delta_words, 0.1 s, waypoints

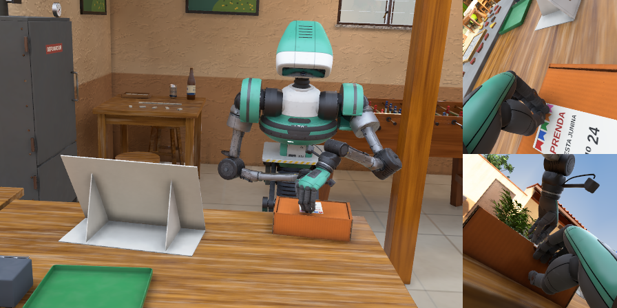R 307 630 1700, -11 57 -82, -8 -82 -56, 21, tips 15 29 124, 21 64 126, 4 66 126, -13 65 122, -28 67 109. L 267 590 1549, -1 100 -1, 80 1 59, 0, tips 10 -42 122, 21 -48 125, 4 -50 125, -13 -51 122, -27 -53 109. Base. Camera 1461, 1 26 97, 100 -4 0

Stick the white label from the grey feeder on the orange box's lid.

R right 0 ccw 1 open 1t500499500i500501500m500499500r500500500l500499500 L right 10 away 30 ccw 1 open 1t501499500i500503499m500502500r500504500l500504500 B500500499
